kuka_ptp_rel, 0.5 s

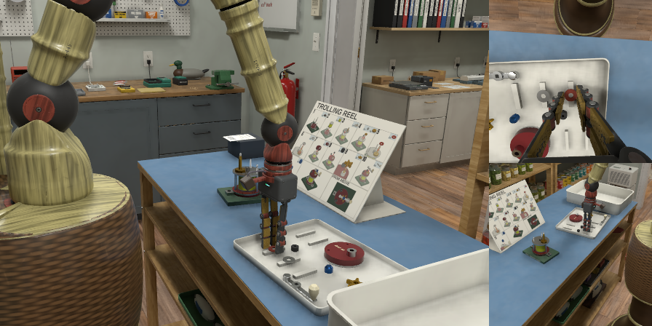R joints 19 22 32 104 1 21 -18, 489 -157 31, 0 0 -100, 3 100 0, 26. Torso joints 269. Camera -143 -969 553, 53 79 -30, 84 -55 2

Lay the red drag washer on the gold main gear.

PTP_REL {A1 -0.03, A2 -2.69, A3 -1.13, A4 1.28, A5 -0.04, A6 2.58, A7 0.07}
GRIP(19.6)
